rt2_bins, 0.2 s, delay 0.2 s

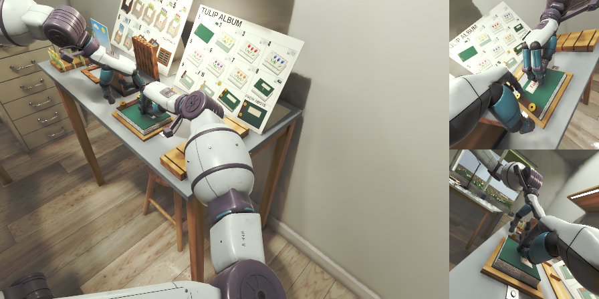R 652 240 45, -8 58 -81, -11 81 58, 0, tips 23 62 150, 35 69 156, 9 67 156. L 623 336 57, 0 0 -100, -93 38 0, 49, tips 22 -11 153, 22 -108 154, 9 -54 93. Base. Camera 369 -446 578, 48 54 -69, 78 -62 6

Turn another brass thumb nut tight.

0 128 128 128 128 128 128 255 128 128 128 128 128 128 128 128 128 128 128 128 128 128 128 152 128 128 128 128 126 128 128 128 128 128 128 128
